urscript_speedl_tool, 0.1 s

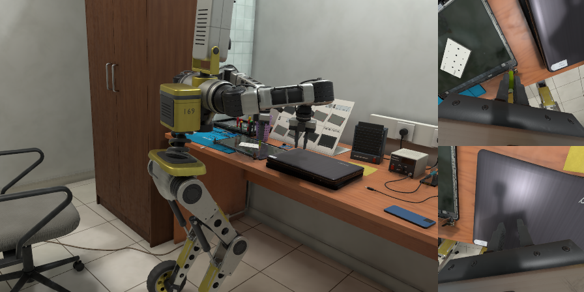R 384 463 1588, 2 100 5, 93 0 -37, 26. L 216 457 1688, -2 100 2, 4 2 -100, 10. Base. Camera 1320, 1 29 96, 100 -4 0

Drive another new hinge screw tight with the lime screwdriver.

speedl(in_tool([0.000, 0.000, 0.000, 0.00, 0.00, 0.00]), a=5) # right
rq_move(194) # right
speedl(in_tool([0.000, -0.001, 0.000, -0.07, 0.00, -2.19]), a=5) # left
rq_move(255) # left
set_base([0.000, 0.000, 0.00])
